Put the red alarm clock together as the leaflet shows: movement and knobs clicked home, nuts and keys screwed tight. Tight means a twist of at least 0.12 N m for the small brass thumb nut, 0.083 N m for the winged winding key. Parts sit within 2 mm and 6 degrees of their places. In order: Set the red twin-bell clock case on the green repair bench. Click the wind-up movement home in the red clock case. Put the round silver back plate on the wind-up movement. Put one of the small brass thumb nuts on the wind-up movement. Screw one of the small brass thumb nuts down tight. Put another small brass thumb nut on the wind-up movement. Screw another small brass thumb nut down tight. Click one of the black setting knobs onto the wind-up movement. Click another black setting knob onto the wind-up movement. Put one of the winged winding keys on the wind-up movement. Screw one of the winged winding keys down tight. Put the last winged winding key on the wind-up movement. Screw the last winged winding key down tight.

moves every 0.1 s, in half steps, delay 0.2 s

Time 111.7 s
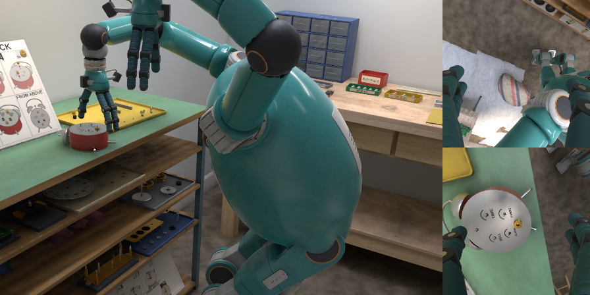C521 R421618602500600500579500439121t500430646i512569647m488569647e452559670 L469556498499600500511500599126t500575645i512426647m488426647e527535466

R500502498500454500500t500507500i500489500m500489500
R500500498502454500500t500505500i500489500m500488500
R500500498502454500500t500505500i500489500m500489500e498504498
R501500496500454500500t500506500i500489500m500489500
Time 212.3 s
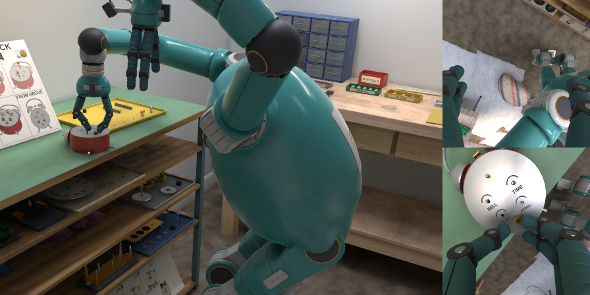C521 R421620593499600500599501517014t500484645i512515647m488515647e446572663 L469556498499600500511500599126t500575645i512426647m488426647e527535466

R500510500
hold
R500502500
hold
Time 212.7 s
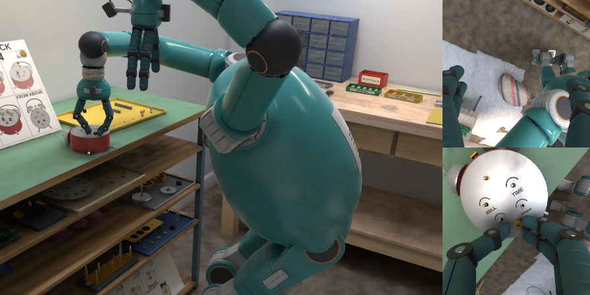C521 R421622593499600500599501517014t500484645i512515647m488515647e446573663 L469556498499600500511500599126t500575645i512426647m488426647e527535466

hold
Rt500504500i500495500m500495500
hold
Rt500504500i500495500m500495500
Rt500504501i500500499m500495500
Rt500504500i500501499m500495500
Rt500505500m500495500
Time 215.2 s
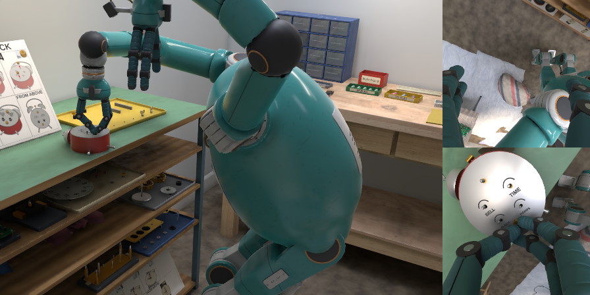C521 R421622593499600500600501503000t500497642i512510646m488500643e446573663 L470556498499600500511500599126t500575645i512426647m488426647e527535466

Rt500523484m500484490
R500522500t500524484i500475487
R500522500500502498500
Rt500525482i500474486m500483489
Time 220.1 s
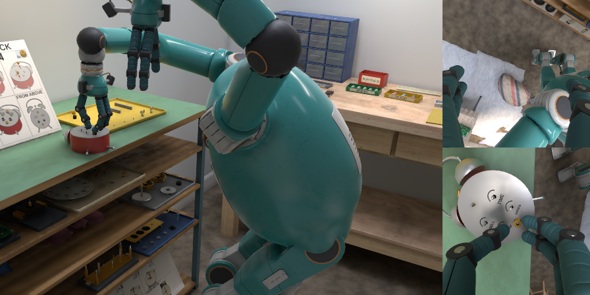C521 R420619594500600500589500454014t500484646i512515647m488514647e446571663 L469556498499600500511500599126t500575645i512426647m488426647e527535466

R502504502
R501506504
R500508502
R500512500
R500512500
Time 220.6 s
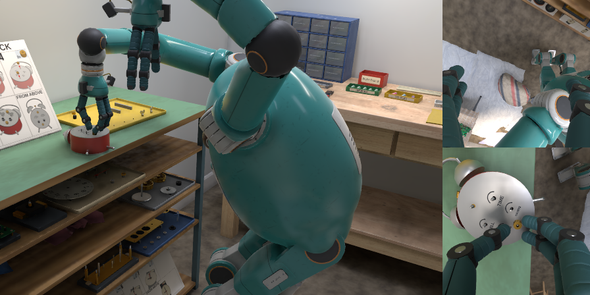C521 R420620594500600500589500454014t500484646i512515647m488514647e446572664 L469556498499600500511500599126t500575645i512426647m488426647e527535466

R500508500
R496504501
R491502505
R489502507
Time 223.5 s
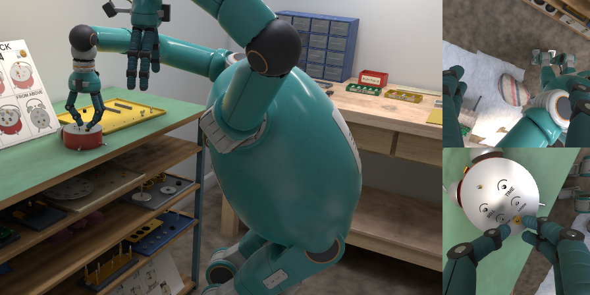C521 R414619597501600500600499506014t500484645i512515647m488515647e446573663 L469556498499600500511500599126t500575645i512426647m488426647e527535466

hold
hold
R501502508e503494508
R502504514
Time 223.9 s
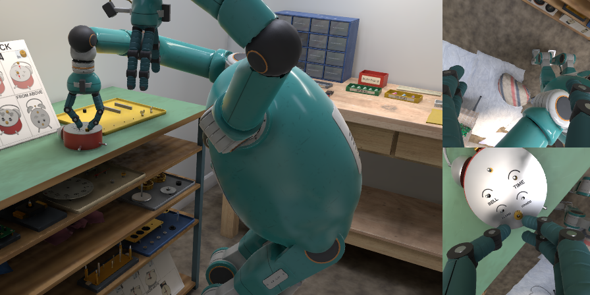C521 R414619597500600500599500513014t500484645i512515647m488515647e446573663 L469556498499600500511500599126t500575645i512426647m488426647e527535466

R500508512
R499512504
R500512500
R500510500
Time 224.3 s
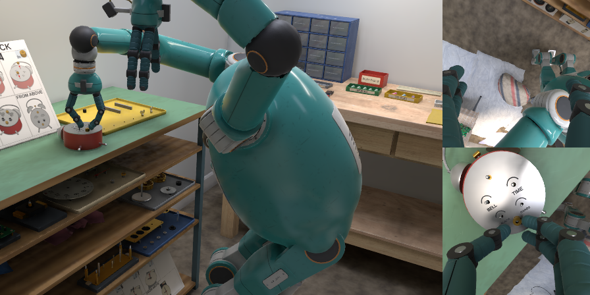C521 R414620599500600500599500513014t500484645i512515647m488515647e446573665 L470556498499600500511500599126t500575645i512426647m488426647e527535466

hold
hold
hold
Rt500505500i500495500m500495500
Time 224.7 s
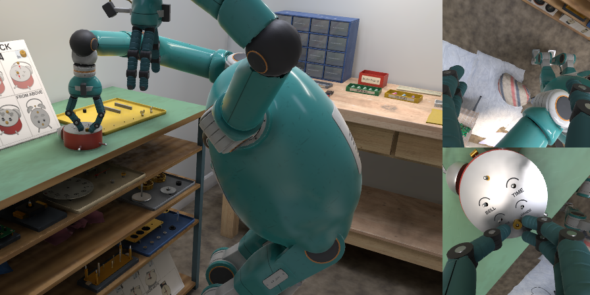C521 R414622599500600500599500513014t500484645i512515647m488515647e446574666 L469556498499600500511500599126t500575645i512426647m488426647e527535466

hold
Ri500495500m500494500
Rt500505500i500499500m500494500
Rt500500501m500494500
Rt500506498i500494498m500495498
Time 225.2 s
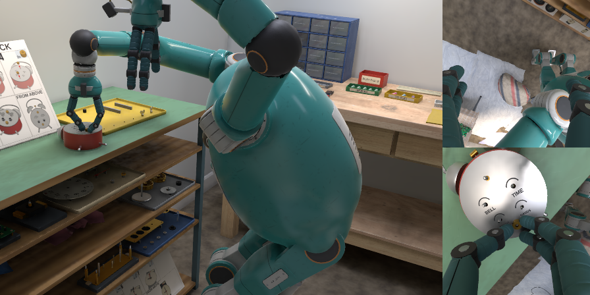C521 R414622599500600500599500513005t500488645i512512647m488510647e446574666 L470556498499600500511500599126t500575645i512426647m488426647e527535466

Rt500518490i500483493m500487493
Rt500529481i500474487m500479487
Rt500529480i500473485m500480487
Rt500523484i500478488m500484490
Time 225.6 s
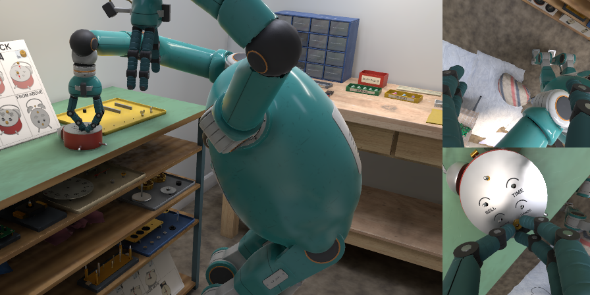C521 R414621599500600500599500513000t500496643i512508646m488501644e446574666 L470556498499600500511500599126t500575645i512426647m488426647e527535466

Rt500524484m500485491
Rt500524483i500477487m500485491
Rt500525482i500476486m500484490
R500508498
R500514498
R500520500
R500526500
R500530500500510500500
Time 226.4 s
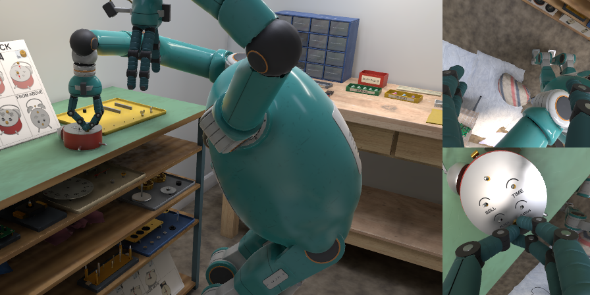C521 R414621599500600500599500513000t500496642i512509645m488499642e446574666 L470556498499600500511500599126t500575645i512426647m488426647e527535466

R500530500500530498500
R498530500500542498500
R498530500500546498500
R500530500498538498500
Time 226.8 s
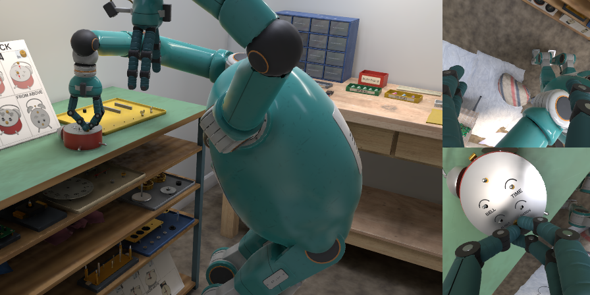C521 R414622599499600500600501499000t500497642i512509645m488499642e446574666 L470556498499600500511500599126t500575645i512426647m488426647e527535466

hold
hold
R501530496500502498500
hold
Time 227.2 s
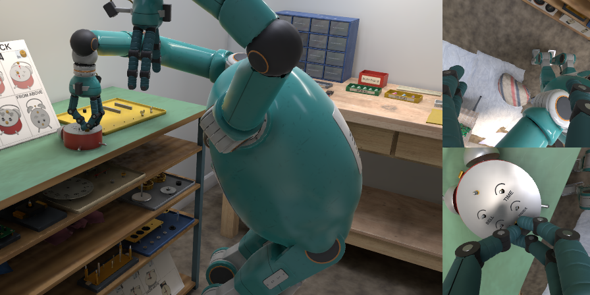C521 R413622600499600500598501479000t500497641i512509645m488499642e446574666 L470556498499600500511500599126t500575645i512426647m488426647e527535466

hold
R500530498498522498500e498506500
R500530498498540498500e500504502
R500528498498532498500
hold
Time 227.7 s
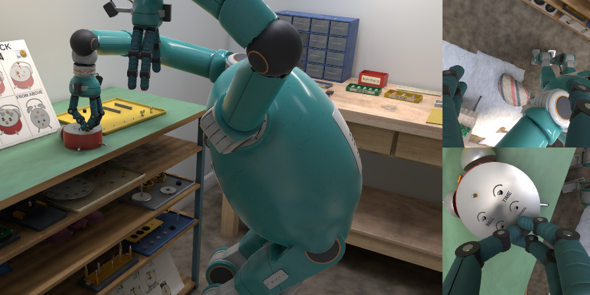C521 R413622600499600500594501465000t500497641i512509645m488499642e447573666 L470556498499600500511500599126t500575645i512426647m488426647e527535466

hold
hold
R501528496500522498500
R501528496500540498500
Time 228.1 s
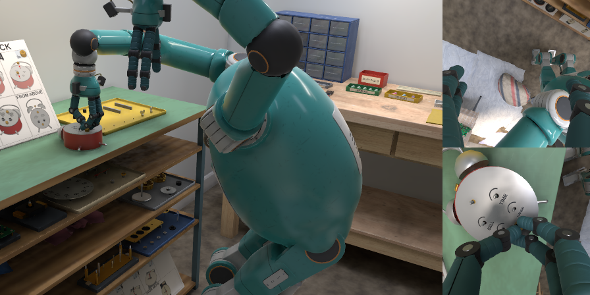C521 R413622600499600500591501459000t500498641i512509645m488499642e447573666 L470556498499600500511500599126t500575645i512426647m488426647e527535466

R499528496498530498500
R499528496498512498500
hold
hold
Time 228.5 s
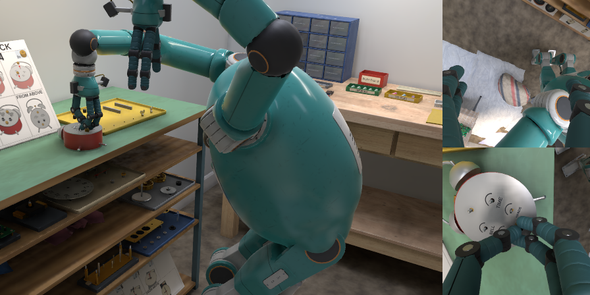C521 R413622600499600500583501444000t500498640i512509645m488499642e447573666 L470556498499600500511500599126t500575645i512426647m488426647e527535466

R499528496500522498500
R498528498500540500500
R499528496498530500500
R499528496
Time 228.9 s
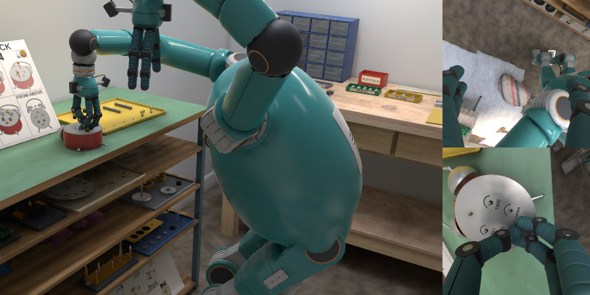C521 R413622601499600500572501430000t500498640i512508644m488499642e447573666 L470556498499600500511500599126t500575645i512426647m488426647e527535466

Rt500522485
R499528496500502498500
hold
hold
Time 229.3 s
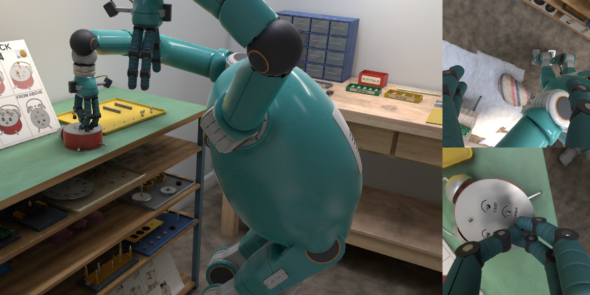C521 R413622601500600500570500429000t500498640i512508644m488499642e447573666 L470556498499600500511500599126t500575645i512426647m488426647e527535466

R499518496
R499510496
R499502496
R499498496
R500496498t500519487i500483491
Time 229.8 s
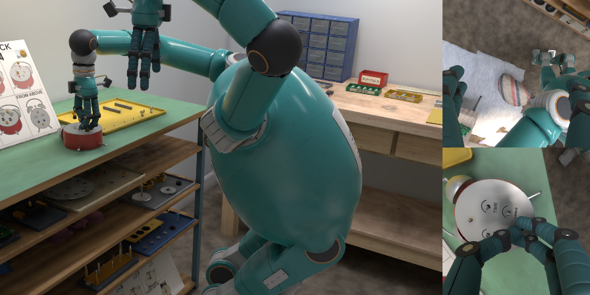C521 R413622600500600500570500428000t500501639i512502642m488498642e447573666 L470556498499600500511500599126t500575645i512426647m488426647e527535466

Rt500515491i500487494m500488494
Rt500488507i500503505m500506505
R500500500t500489506i500504504m500507505
Rt500498502i500499500m500501501
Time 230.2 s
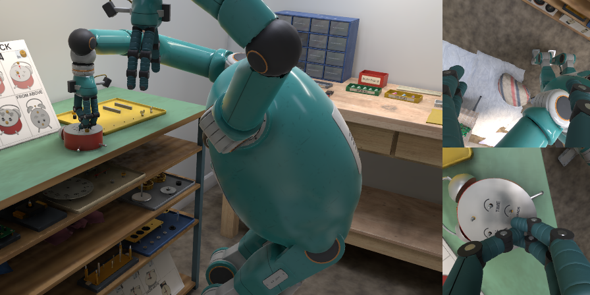C521 R413621600500600500570500428000t500500640i512502643m488499642e447573666 L470556498499600500511500599126t500575645i512426647m488426647e527535466

Rt500498500i500502499m500503500
Rt500493502i500507500m500509501
Rt500487503i500511501m500514502
Rt500486504i500511502m500514503
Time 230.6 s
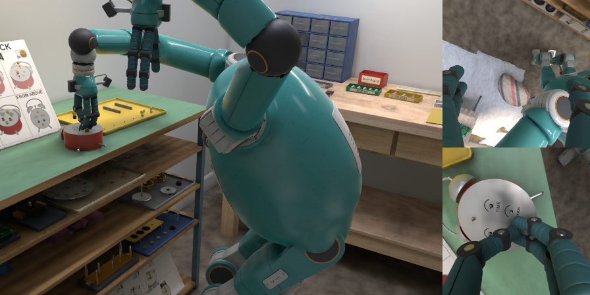C521 R413621600500600500570500428000t500497642i512504645m488502644e447573666 L470556498499600500511500599126t500575645i512426647m488426647e527535466

Rt500492502i500509502
Ri500507502
R500500500i500502500m500501500
hold
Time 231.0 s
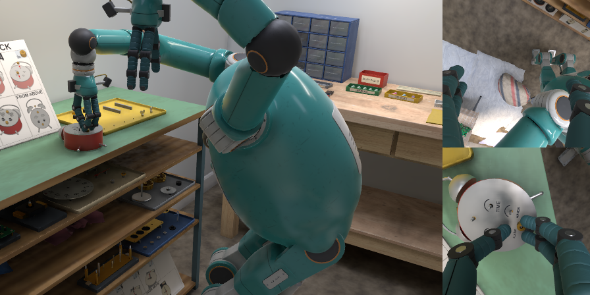C521 R413621600500600500570500428013t500484645i512515647m488515647e447573666 L469556498499600500511500599126t500575645i512426647m488426647e527535466

R500498500
hold
R500496500
R500494500
R500492500
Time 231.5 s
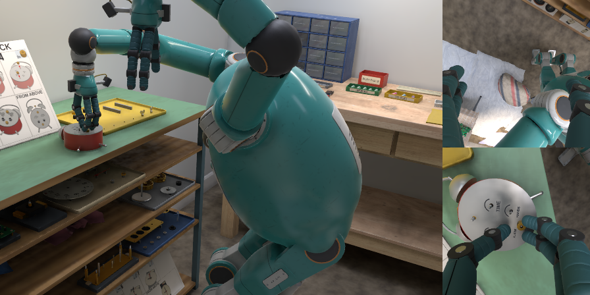C521 R413621600500600500570500428014t500484646i512515646m488515647e447572666 L469556498499600500511500599126t500575645i512426647m488426647e527535466

R500492500
R500494500
hold
hold
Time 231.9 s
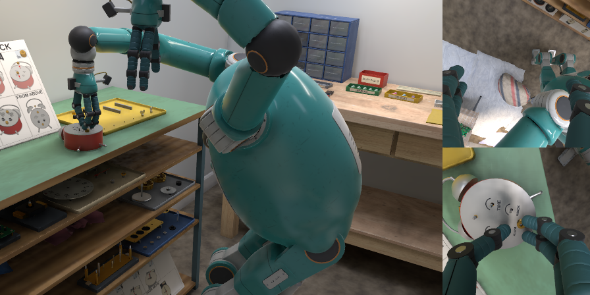C521 R413619600500600500570500428014t500484646i512515646m488515647e447572666 L469556498499600500511500599126t500575645i512426647m488426647e527535466

R501500492500468500500e501498496
R502500486500436500500e497498490
R504498484500422500500e497500490
R504498486500422500500
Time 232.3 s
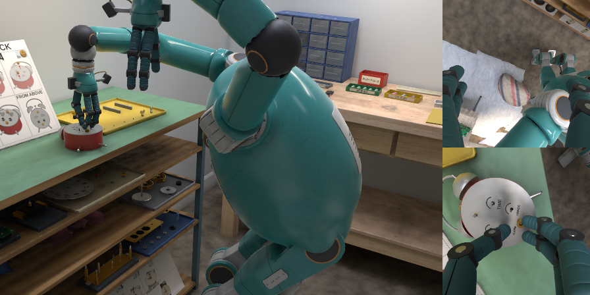C521 R413619599500600500580500441014t500484646i512515646m488515647e446571665 L469556498499600500511500599126t500575645i512426647m488426647e527535466

R504500486500426500500
R502500488500436500500
R501500492500460502500
hold
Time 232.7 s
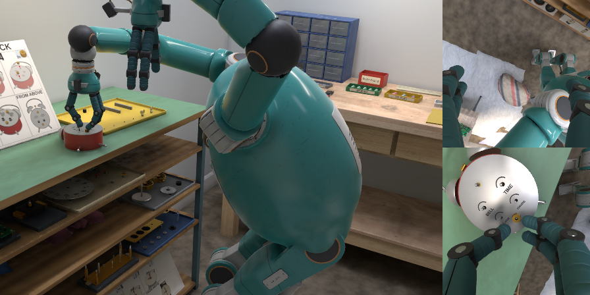C521 R414619596500600500600500492014t500484646i512515646m488515647e446573662 L469556498499600500511500599126t500575645i512426647m488426647e527535466

R500500500500498500500
R500500500
hold
R501502508502498500500
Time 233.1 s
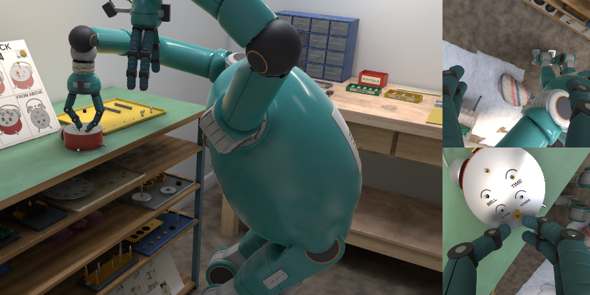C521 R414619595500600500600500504014t500484646i512515646m488515647e445573662 L469556498499600500511500599126t500575645i512426647m488426647e527535466

R500506514502496498500
R498510512
R499514504
R500514500
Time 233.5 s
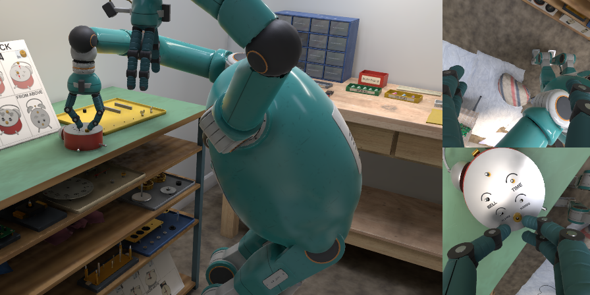C521 R414620597501600501600499506014t500484646i512515646m488515647e446574663 L469556498499600500511500599126t500575645i512426647m488426647e527535466

R500510500
hold
hold
R500500500
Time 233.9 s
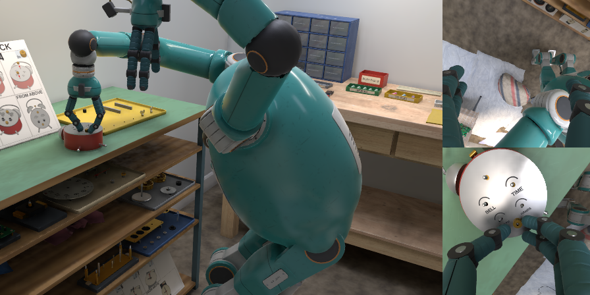C521 R414622597501600501600499506014t500484646i512515646m488515647e446575663 L469556498499600500511500599126t500575645i512426647m488426647e527535466

hold
Rt500504500i500496500m500495500
Rt500505500
Rt500505500i500495500m500495500
Rt500505500i500501500m500494500
Rt500505500i500501500m500494500
Rt500501500i500499500m500497500
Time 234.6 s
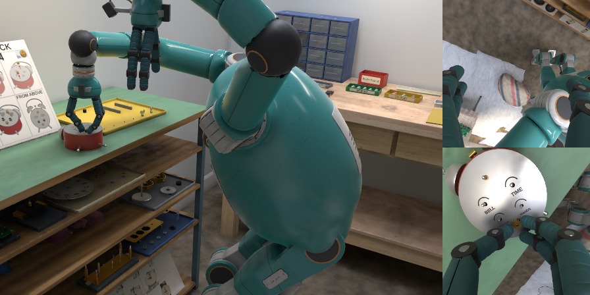C521 R414622597501600501600499506006t500489646i512513647m488510647e446575664 L470556498499600500511500599126t500575645i512426647m488426647e527535466

Rt500512493i500487495m500491495
Rt500522486i500478490m500484490
Rt500528482i500473487m500480488
Rt500520487i500479490m500486492
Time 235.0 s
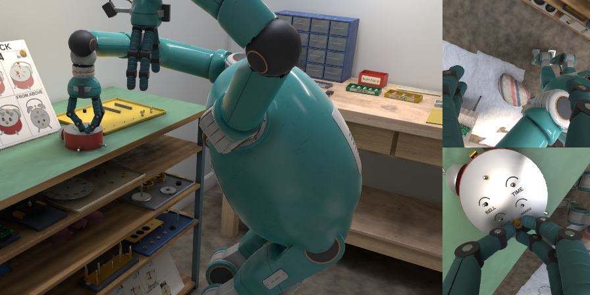C521 R414622597501600501600499506000t500496643i512511646m488502644e446575663 L470556498499600500511500599126t500575645i512426647m488426647e527535466

Ri500481491
Rt500521487i500480490
Rt500521486m500487492
Rt500522486i500479490
R500512500
R500518500t500523485i500478489m500485492
R500526500t500524484i500477488m500485491
R498532500500502500500
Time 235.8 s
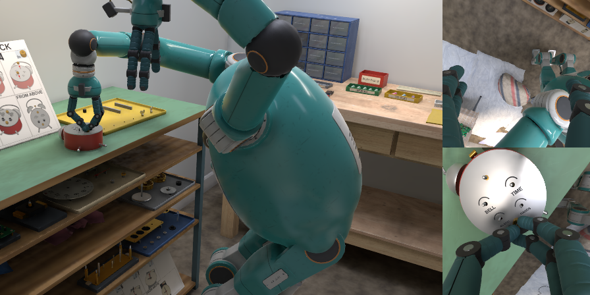C521 R414621597500600501600500506000t500496642i512510645m488500643e446575664 L470556498499600500511500599126t500575645i512426647m488426647e527535466

R498534502500516498500t500525483i500476488m500484490e501508506
R498532502500530498500
R498532502500536498500t500525482i500475487m500483489
R498532502500536498500
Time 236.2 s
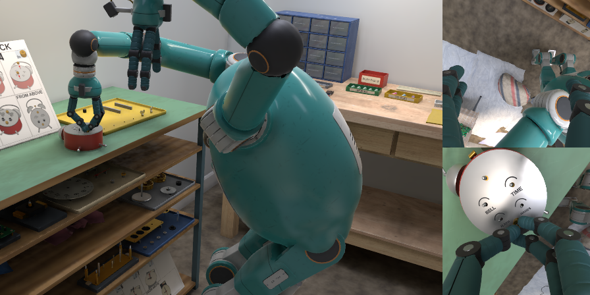C521 R414622597499600500600501498000t500497642i512510645m488500643e446574664 L470556498499600500511500599126t500575645i512426647m488426647e527535466

R498532502500524498500
hold
hold
R499532504500522498500
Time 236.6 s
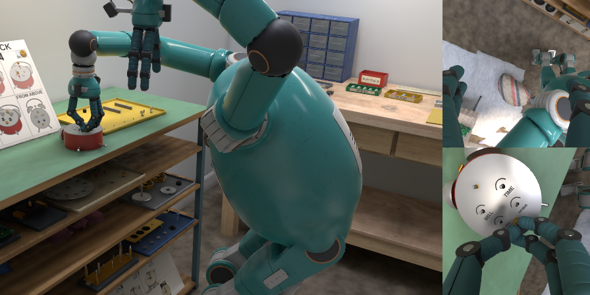C521 R414622597499600500598501478000t500497642i512510644m488499642e446574663 L470556498499600500511500599126t500575645i512426647m488426647e527535466

R497532504500540498500
R497532504500532498500
hold
hold
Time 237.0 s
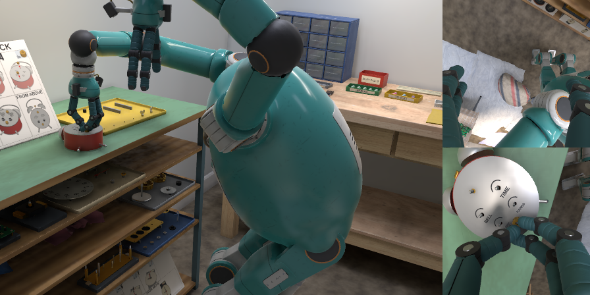C521 R413622597499600500592501461000t500497642i512510644m488499642e446574663 L470556498499600500511500599126t500575645i512426647m488426647e527535466

R499532506500524498500
R499532506500542498500
R499532506500532498500
hold
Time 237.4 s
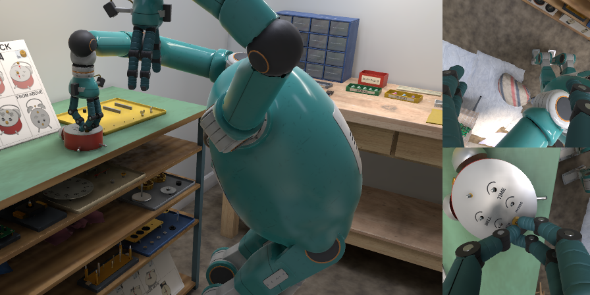C521 R413622597499600500585501447000t500497642i512509643m488499642e446574664 L470556498499600500511500599126t500575645i512426647m488426647e527535466

hold
R499532508503524496500
R499532508503540496500e501506506
R501532508502530498500
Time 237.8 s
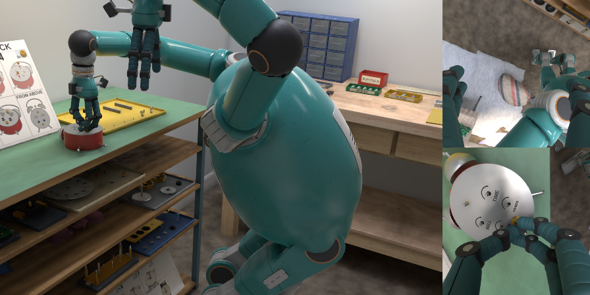C521 R413622597499600500579500439000t500497642i512509643m488499642e446574664 L470556498499600500511500599126t500575645i512426647m488426647e527535466

R501532508500514498500
hold
hold
R503532510502522498500
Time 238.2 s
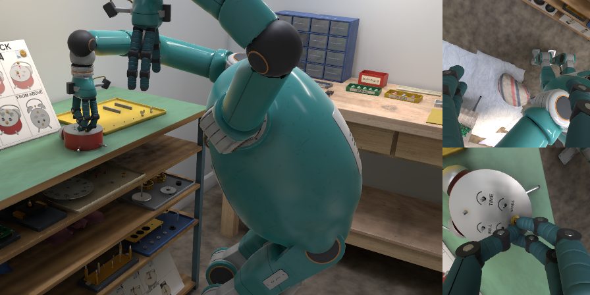C521 R413622597500600499570500429000t500497642i512509643m488499642e446573664 L470556498499600500511500599126t500575645i512426647m488426647e527535466

R503532510502540498500
R503532510502530498500
R503532510503512496500
hold
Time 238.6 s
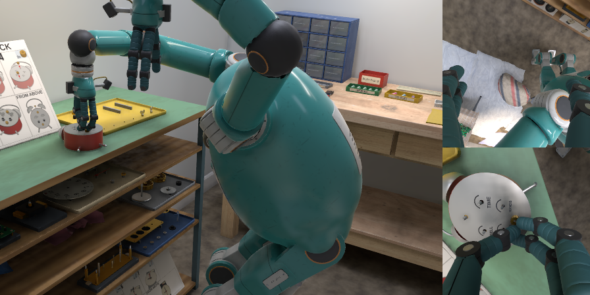C521 R413622597499600499557500418000t500497642i512508642m488499642e446573664 L470556498499600500511500599126t500575645i512426647m488426647e527535466

hold
R505532511502520498500
R504532513502538498500
R504532513503528496500i500478491m500484490
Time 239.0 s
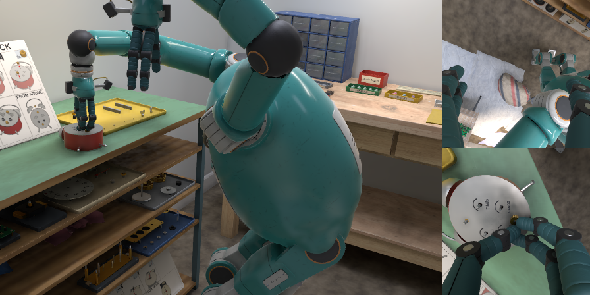C521 R413622597499600499554499416000t500497641i512508642m488499642e446573664 L470556498499600500511500599126t500575645i512426647m488426647e527535466

hold
hold
R505530509504502499500
hold
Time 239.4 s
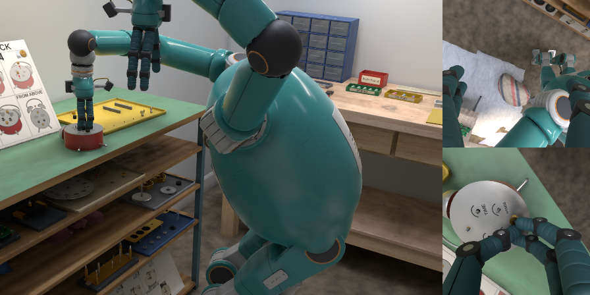C521 R413622598499600499540499408000t500497641i512507642m488499642e446573665 L470556498499600500511500599126t500575645i512426647m488426647e527535466

hold
R505522509503498496500
R505512509
R501504508502498498500
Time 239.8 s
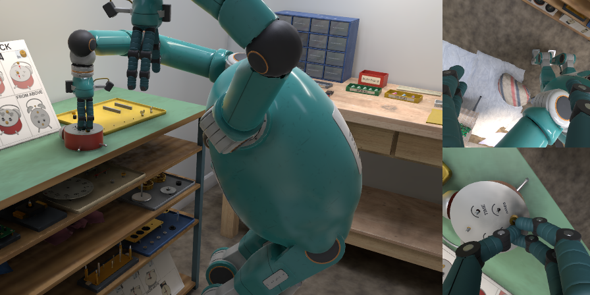C521 R413622598499600499540500408000t500497641i512507642m488499642e446573664 L470556498499600500511500599126t500575645i512426647m488426647e527535466

R499496506
R499496504t500520486
hold
Rt500494506i500509505m500505505
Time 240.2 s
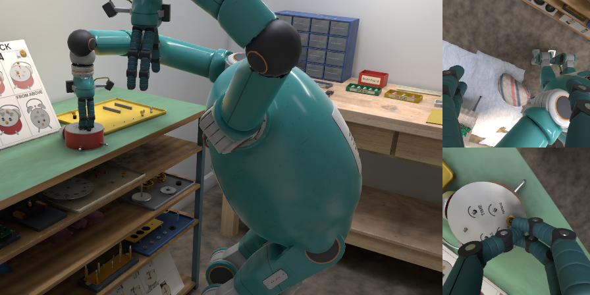C521 R413621599501600500541500409000t500501640i512502642m488499642e446573665 L469556498499600500511500599126t500575645i512426647m488426647e527535466

Rt500499501i500500501m500501501
Rt500506497i500495499m500495498
R500500500t500502497i500497498m500498498
Rt500493501i500505501m500507501
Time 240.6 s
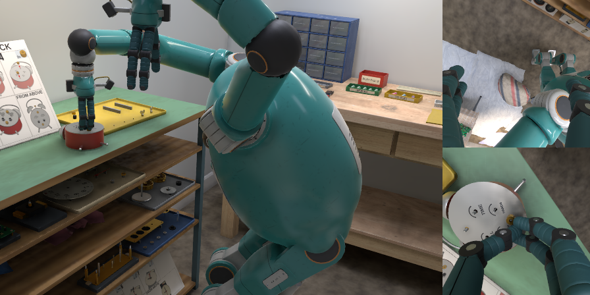C521 R413621599501600501541500409000t500499642i512504644m488501644e446573665 L469556498499600500511500599126t500575645i512426647m488426647e527535466

Rt500485503i500511502m500514502
Rt500485504i500511503m500515503
hold
Rm500505501
Rt500499500
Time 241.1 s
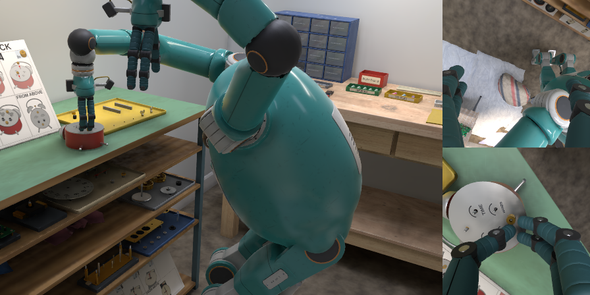C521 R413621599501600501541500409012t500485645i512514646m488514646e446573665 L469556498499600500511500599126t500575645i512426647m488426647e527535466

R500500500
R500498500
R500496500
R500496500
R500494500
